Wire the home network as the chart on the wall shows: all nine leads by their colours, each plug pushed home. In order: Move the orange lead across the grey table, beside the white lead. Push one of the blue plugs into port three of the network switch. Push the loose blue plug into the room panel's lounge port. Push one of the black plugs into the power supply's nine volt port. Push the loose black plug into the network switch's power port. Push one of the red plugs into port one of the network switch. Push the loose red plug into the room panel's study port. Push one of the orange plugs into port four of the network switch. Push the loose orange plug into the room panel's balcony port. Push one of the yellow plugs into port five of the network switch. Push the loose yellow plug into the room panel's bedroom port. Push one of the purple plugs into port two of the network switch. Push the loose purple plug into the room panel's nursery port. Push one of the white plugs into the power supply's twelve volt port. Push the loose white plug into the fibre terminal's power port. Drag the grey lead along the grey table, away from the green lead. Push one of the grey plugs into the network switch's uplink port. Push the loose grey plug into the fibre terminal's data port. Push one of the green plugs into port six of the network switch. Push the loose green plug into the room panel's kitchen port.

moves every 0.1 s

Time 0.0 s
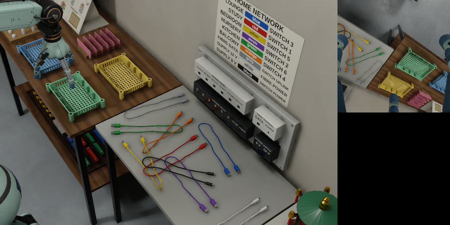C544 R402758564500600500437500577142t500418647i571541647m429541647e341680504

Rt500501500i499499500m501499500
Rt500505500i493496501m507496501
Rt500523506i477487506m523487506
Rt500539507i474485505m526485505
Rt500539504i474485503m526485503
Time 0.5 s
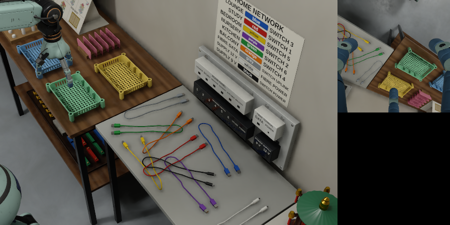C544 R402758564500600500437500577108t500438652i554531651m446531651e341680504

Rt500543497i474485500m526485500
Rt500544487i474485497m526485497
Rt500542481i477487495m523487495
Rt500538472
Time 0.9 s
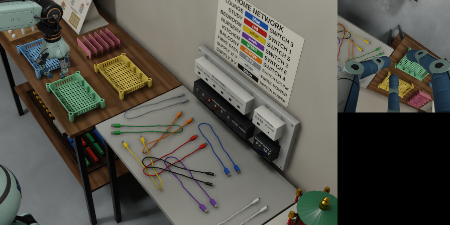C544 R402758564500600500437500577026t500493643i524514650m476514650e341680504

Rt500531468
Rt500524472
Rt500515481
Rt500506488
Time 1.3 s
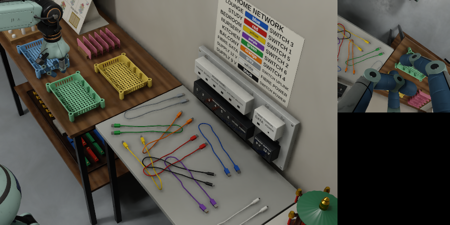C544 R402758564500600500437500577028t500527609i517510647m483510647e341680504

hold
Rt500500496 B501499500
Rt500499497 B503496499
B506491499
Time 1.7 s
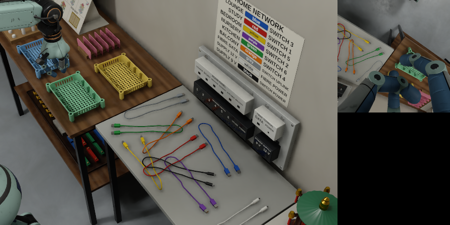C544 R402758564500600500437500577029t500528602i517510647m483510647e342680504

B509487498
B512483497
B515479496
B518475496
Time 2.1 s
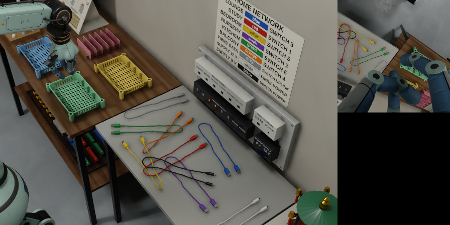C544 R411758561500600500437500578028t500527601i517510647m483510647e350680502

Rt500501501 B520472496
B522469495
Rt500501502 B523467495
B524466494
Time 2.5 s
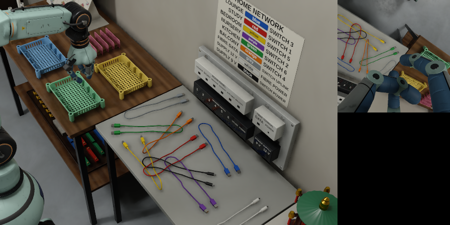C544 R428758555500600500439500579029t500528602i517510647m483510647e366680497

B526464494
B526463494
B527462494
B527462494
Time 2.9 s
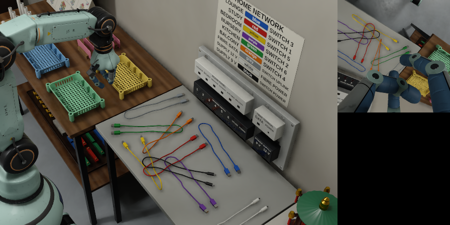C544 R448758548500600500440500580029t500529603i517510647m483510647e385680491

B526463494
B525464494
B524465494
B524467495
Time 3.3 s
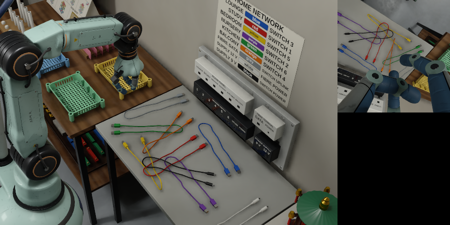C544 R467758541500600500441500581029t500529603i517510647m483510647e403680485

B522470495
B520472496
B517476496
B514479497
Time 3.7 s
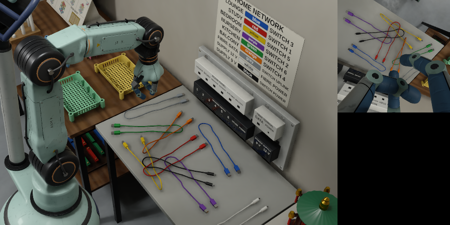C544 R483758535500600500443500582029t500529603i517510647m483510647e418680480

B512483497
B509487498
B506492499
B503496499
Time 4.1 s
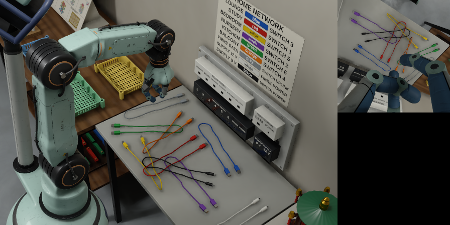C544 R490758532500600500443499582029t500529603i517510647m483510647e425680478

hold
hold
hold
hold
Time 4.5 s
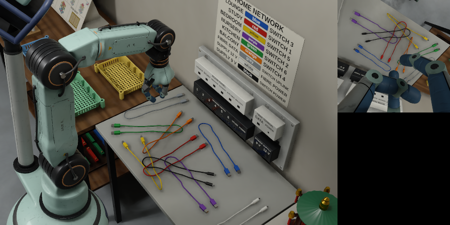C544 R490758532500600500443500582029t500529603i517510647m483510647e425680478

hold
hold
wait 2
R500502500
R500507500e500507500
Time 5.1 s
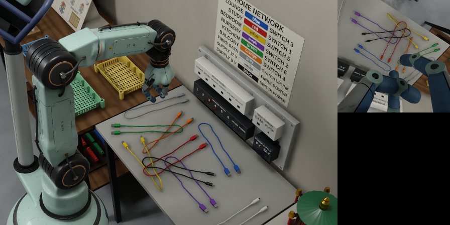C544 R490758532500600500443500582029t500529603i517510647m483510647e425680478

R499514500e500515500
R498519499e500522500
R499521499500500500500e500523500
R501526500e501523501
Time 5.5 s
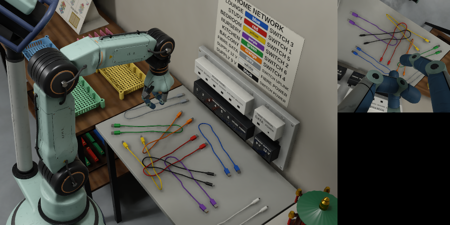C544 R490765532500600500443500582029t500529603i517510647m483510647e425689478

R502523501e501521500
R501520501e500520500
R500519500e500520499
R500520500e500520499
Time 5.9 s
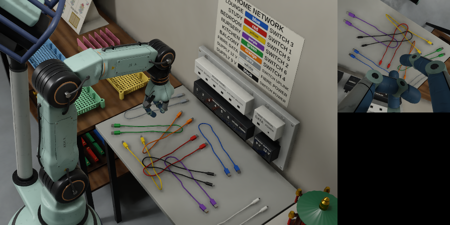C544 R490777532500600500443500582029t500529603i517510647m483510647e425698478

R500520500e500519500
R500519500e500519500
R500519500e500519500
R500519500e500519500
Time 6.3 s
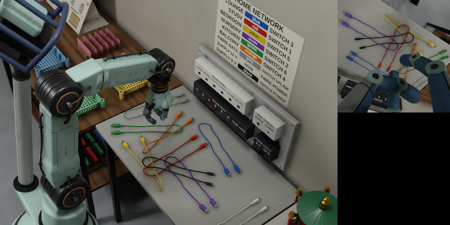C544 R490785532500600500443500582029t500529603i517510647m483510647e425706478

R501521501e501520500
R501522501e501520500
R500520500e500520499
R500519500e499520499
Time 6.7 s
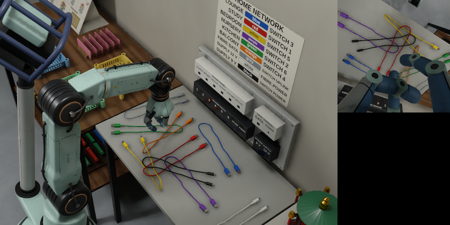C544 R490793532500600500443500582029t500529603i517510647m483510647e426715478

R500517500e499521499
R500512500e498520498
R500506500e498512498
hold
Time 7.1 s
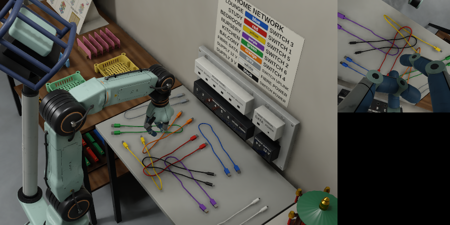C544 R490800532500600500443500582029t500529603i517510647m483510647e425723477

R500500500
R500501500500500500500
hold
hold
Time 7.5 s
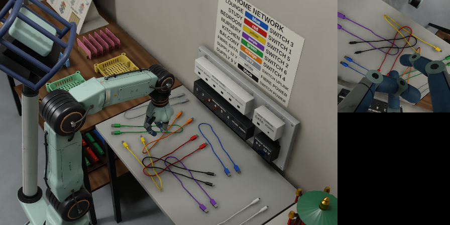C544 R490799532500600500443500582029t500529603i517510647m483510647e425723477

R502502505500501500500
R506504514501503500500
R510507525503508502500
R513511533505514503500
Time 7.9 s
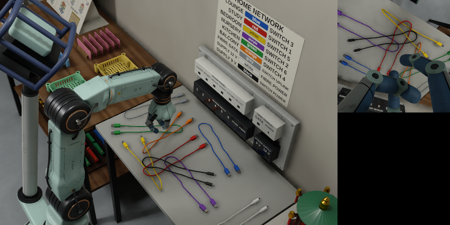C544 R492801538499600502448497585029t500529603i517510647m483510647e430723481

R515516538507519503500
R516518540509523503500
R515518539510524502500
R515519540510525502500
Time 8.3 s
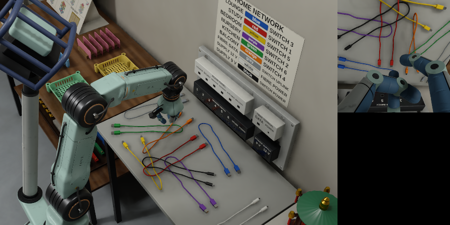C544 R499808555497599514478485596029t500529603i517510647m483510647e439726490

R514521540511526501500
R514522540511526499500
R513522539511525498500
R512523539511525498500
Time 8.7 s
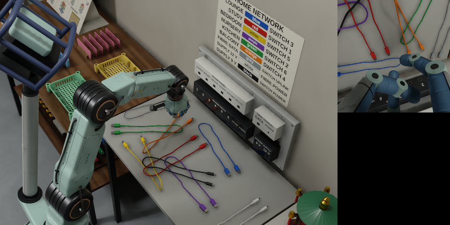C544 R506817573505596529515471594029t500529603i517510647m483510647e446730497

R512525539511525497500
R512526539510525496500
R511527537509523495500
R510527535508520495500
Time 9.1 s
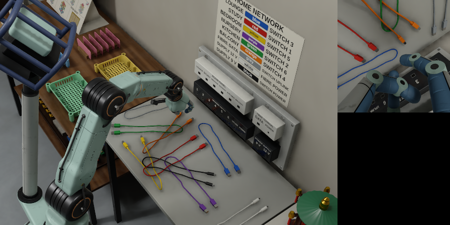C544 R512828590522591536545458578029t500529603i517510647m483510647e450734506

R509527532507517496500
R508527529506515496500
R507529525504512496500
R506531522503508497500
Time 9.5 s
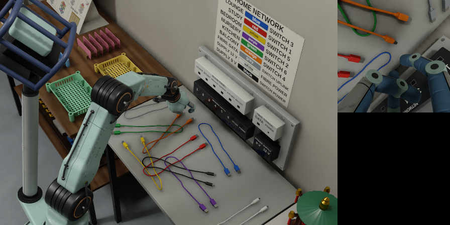C544 R516840603535586537559450563029t500529603i517510647m483510647e455742517

R505529515502505498500
R503523508
R501515503
hold
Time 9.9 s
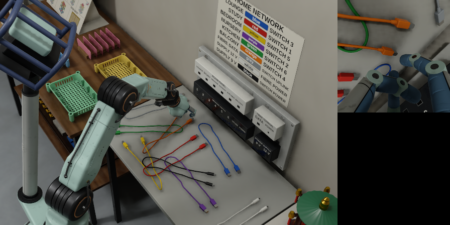C544 R517850607538585536561448559029t500529603i517510647m483510647e458748523

hold
hold
R501501499501500499500
R501504498502502497500
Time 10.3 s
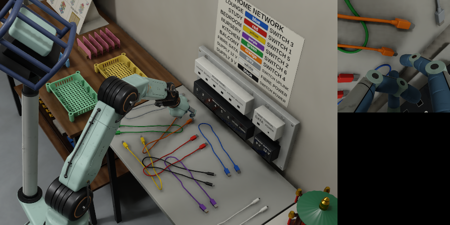C544 R518851607538585537561447559029t500529603i517510647m483510647e458748523

R500508498504503496500
R499510498505503495500
R499511498505502494500
R499511498506502494500
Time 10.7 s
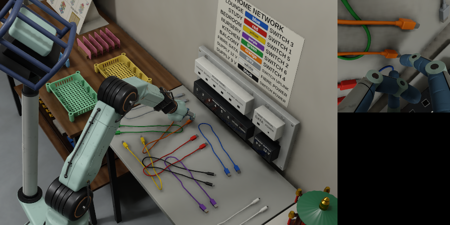C544 R518854606546579540559438553029t500529603i517510647m483510647e457748524

R499515498506503494500
R499518499505503495500
R499516500504502497500
R499511500
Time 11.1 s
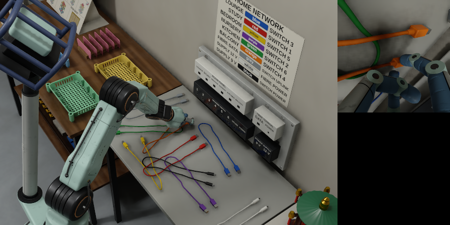C544 R518861606553572544556431546029t500529603i517510647m483510647e458751527

R499506500
hold
hold
Ri493496500m505497500
Ri480488489m521488488
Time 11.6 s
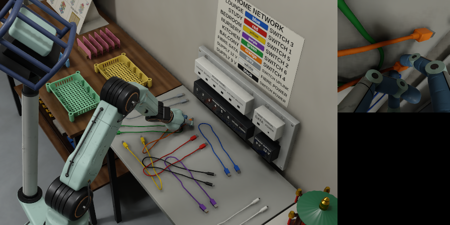C544 R518862606554572544556430545028t500529603i516510647m484510647e459752528

Ri479487487m521487487
Ri479487485m518489487
R500502500i479489485
Ri477492485
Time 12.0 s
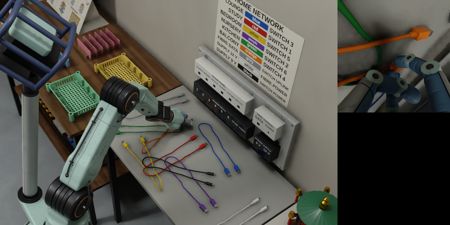C544 R518862606554571545555430545019t500529603i511503644m489502643e458752528

hold
Ri478494486
hold
hold
R494493496
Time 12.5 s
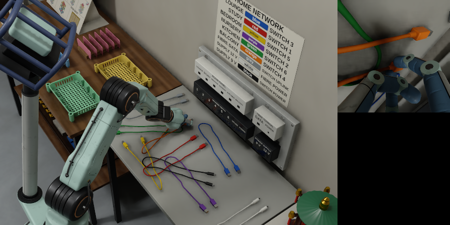C544 R518861606554572545556430545018t500529603i510501643m488501643e458752528

R487482493
R481469492
R476460490499500500500
R473454489498499501500
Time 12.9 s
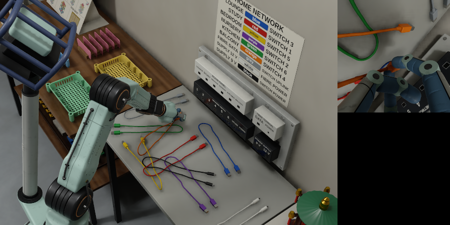C544 R508847602554572544556431546018t500529603i509500643m487499643e452743520

R472451489498499503500
R473451490497500504500
R474449490496500504500
R476447491496499505500
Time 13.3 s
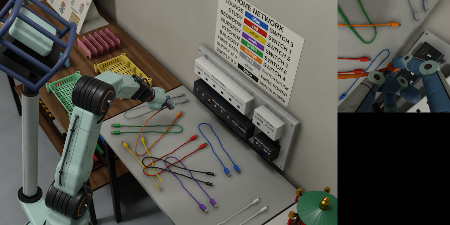C544 R498828597550576542558435549018t500529603i509500643m487498643e442731505

R477446491495499505500
R479445492494499506500
R483444492494500506500
R489444491495500506500
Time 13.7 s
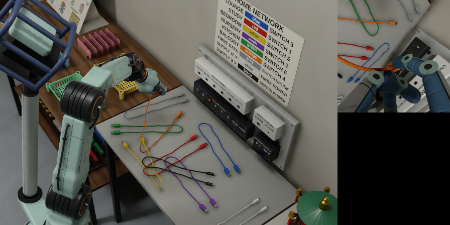C544 R488802593542583536563445554018t500529603i509500643m487498643e436726493

R493442491495499506500
R499442489495499505500
R504442487496500504500
R509443486
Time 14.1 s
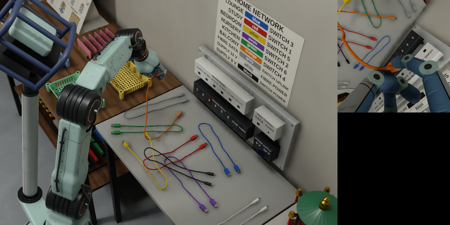C544 R487777587536588531566453558018t500529603i509500643m487498643e435725487

R513444486
R515446485501500498500
R517446485503500496500
R518448486504500495500
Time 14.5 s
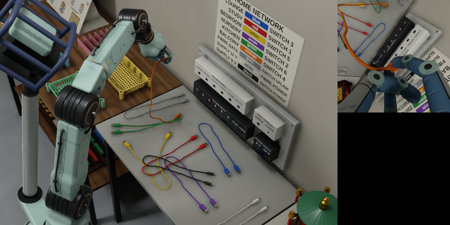C544 R493756581538586533565450557018t500529603i509500643m487498643e434724485

R520447487505500494500
R520448488505500493500
R520447489506500492500
R520447492507501492500
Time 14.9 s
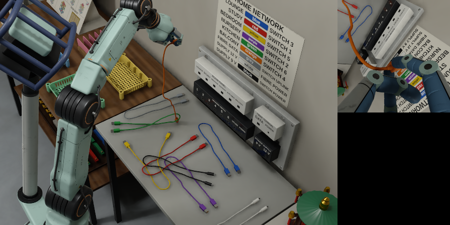C544 R501732576546579540559439553018t500529603i509500643m487498643e434725486

R519447494508501491500
R518451496508500491500
R515455497507500491500
R512464499506500493500
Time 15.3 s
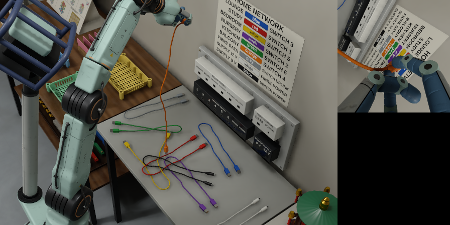C544 R509710574555568548551427545018t500529603i509500643m487498643e438726492

R508475501504500495500
R505487501502501497500
R502495501
hold
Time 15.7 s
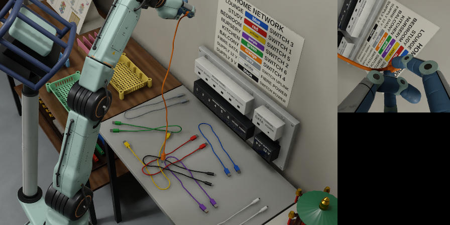C544 R512703574558564551548423542018t500529603i509500643m487498643e441728497

hold
hold
hold
hold
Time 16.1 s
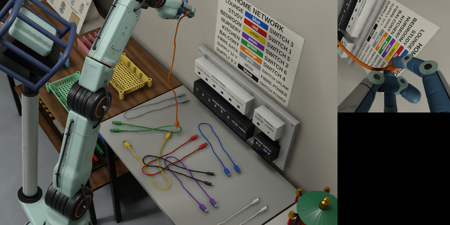C544 R512703574558564551548423542018t500529603i509500643m487498643e441728497

hold
hold
hold
hold
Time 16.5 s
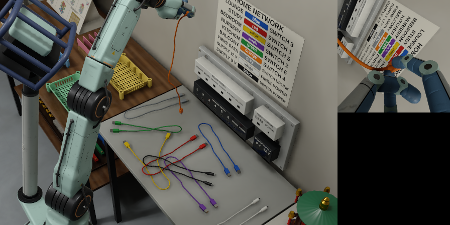C544 R512703574558564551548423542018t500529603i509500643m487498643e441728497

hold
hold
hold
hold
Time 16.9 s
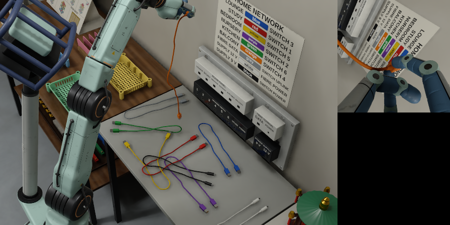C544 R512703574558564551548423542018t500529603i509500643m487498643e441728497

hold
hold
hold
hold
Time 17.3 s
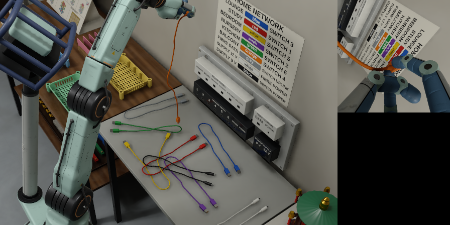C544 R512703574558564551548423542018t500529603i509500643m487498643e441728497

hold
hold
hold
hold
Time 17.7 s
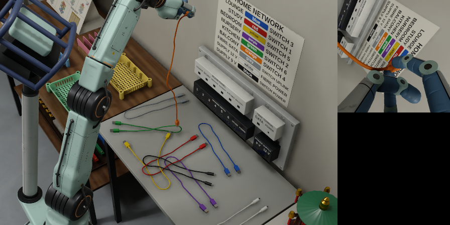C544 R512703574558564551548423542018t500529603i509500643m487498643e441728497

hold
hold
hold
hold
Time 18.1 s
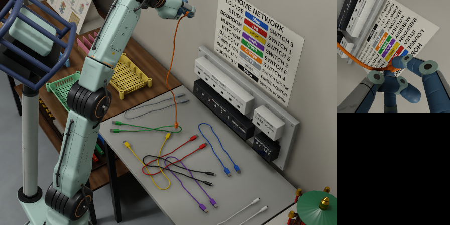C544 R512703574558564551548423542018t500529603i509500643m487498643e441728497

hold
hold
hold
hold
